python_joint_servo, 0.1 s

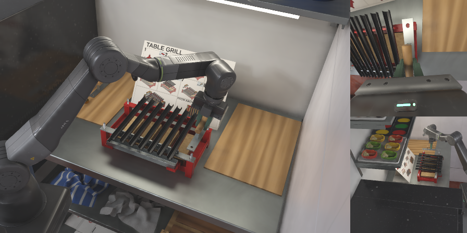R joints 55 54 42 8 91 -40, 406 -549 181, 5 17 -98, -25 -95 -18, 21. Torso joints 470. Base. Camera -566 -554 982, 78 8 -62, 15 -99 6
arm.servo_j([0.956, 0.939, 0.726, 0.140, 1.588, -0.699])
arm.gripper.move(0.021)
torso.move(0.470)
base.move(0.000, 0.000, 0.000)

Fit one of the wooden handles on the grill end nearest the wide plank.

arm.servo_j([0.957, 0.948, 0.743, 0.135, 1.559, -0.704])
arm.gripper.move(0.000)
